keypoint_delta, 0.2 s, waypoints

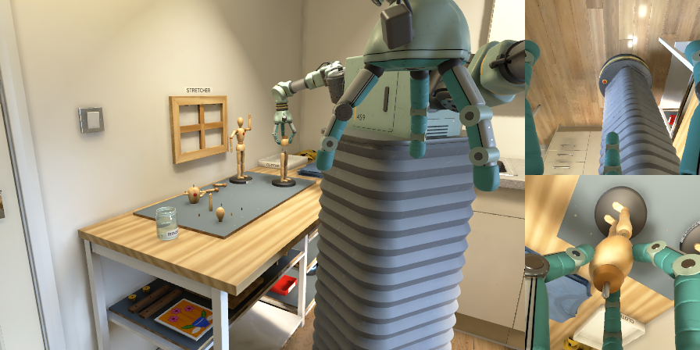R 110 242 1664, 9 100 -2, -87 9 48, 42, tips 0 -28 146, 25 15 146, -25 15 146. L 148 68 345, 1 100 0, -100 1 5, 142, tips 0 82 147, 71 -41 147, -71 -41 147. Base. Camera 475, 0 24 97, 100 0 0

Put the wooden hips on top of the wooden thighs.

R500515505483502500511499492t500519493i476486488m523486488 L500500500 B500500500
